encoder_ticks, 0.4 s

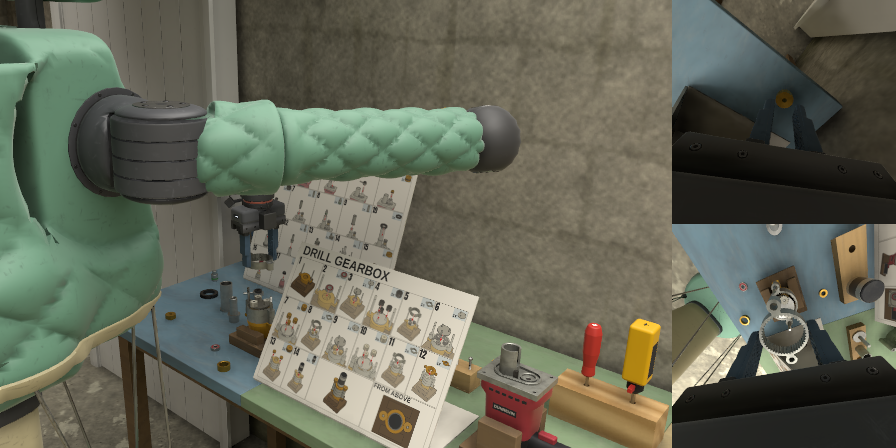R joints 89 34 -106 130 78 -78 23, 525 -24 211, 0 0 -100, 96 -26 0, 57. L joints 69 39 -87 73 -103 75 -39, 912 315 49, 0 0 -100, 96 28 0, 25. Torso joints 745. Base. Camera -545 -955 762, 78 53 -32, 57 -82 1
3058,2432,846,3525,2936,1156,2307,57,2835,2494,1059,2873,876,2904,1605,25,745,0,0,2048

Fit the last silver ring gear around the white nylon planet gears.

3023,2421,819,3507,2882,1175,2260,47,2835,2494,1059,2873,876,2903,1605,25,746,0,0,2048
